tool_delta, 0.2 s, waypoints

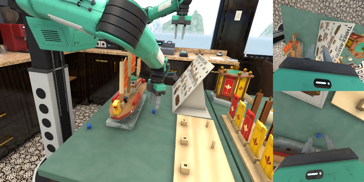R 108 349 716, 0 100 0, 31 0 -95, 45. L 266 32 1027, 0 100 0, 98 0 -22, 30. Base. Camera 1200, 2 36 93, 100 -4 0

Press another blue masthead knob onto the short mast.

R499500508 L500500500 B500500500
